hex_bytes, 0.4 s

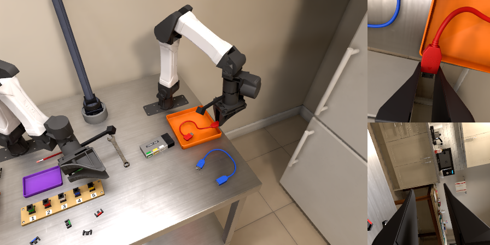R -230 640 415, 61 3 -79, -1 -100 -4, 39. L 134 703 677, 7 100 0, -44 4 90, 21. Camera 1601, 0 72 69, 100 0 0

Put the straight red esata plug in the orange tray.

80080080080080080079B8047C68AD77384C7BCC90
